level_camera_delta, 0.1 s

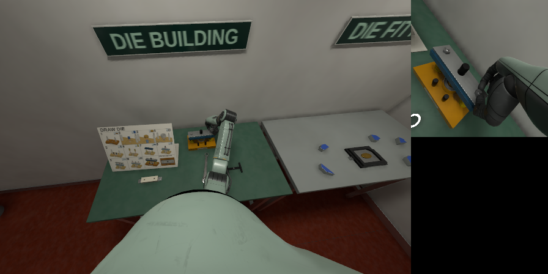R 41 734 618, 0 100 -1, -52 1 86, 3, tips 19 40 128, 25 72 131, 8 53 86, -13 49 78. Base. Head -6 52. Camera 846, 0 79 61, 100 0 0

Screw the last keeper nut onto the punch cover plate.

R501501499500500500498t504498499i499500499m500500500r500500499 B500500500
